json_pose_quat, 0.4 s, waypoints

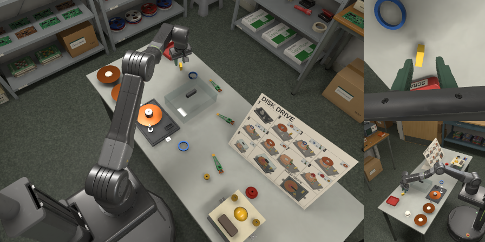R 711 416 71, 9 16 -98, -96 27 -5, 36. Base. Camera 81 -389 1100, 33 41 -85, 79 -62 1
{"arm": {"position": [0.711, 0.416, 0.071], "rotation": [0.087, -0.604, 0.791, 0.036], "gripper": 0.036}, "base": [0.000, 0.000, 0.000]}

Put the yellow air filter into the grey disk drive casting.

{"arm": {"position": [0.725, 0.426, 0.051], "rotation": [0.091, -0.492, 0.864, 0.055]}}
